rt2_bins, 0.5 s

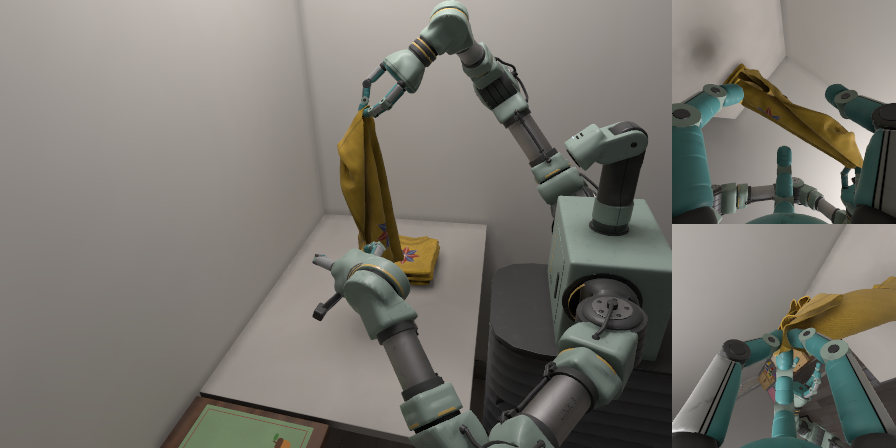R 517 -72 591, 70 32 -64, -70 14 -70, 1, tips 0 -5 147, 8 7 148, -8 6 143. L 498 198 360, 45 -78 -43, 86 25 45, 88, tips 0 52 146, 45 -26 147, -45 -26 147. Base. Camera 242 904 871, 31 -82 -48, -95 -31 -10

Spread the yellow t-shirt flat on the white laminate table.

0 128 128 128 128 128 128 186 128 128 128 128 128 128 128 128 128 110 92 87 112 118 135 156 128 114 127 113 136 126 143 137 126 128 128 128
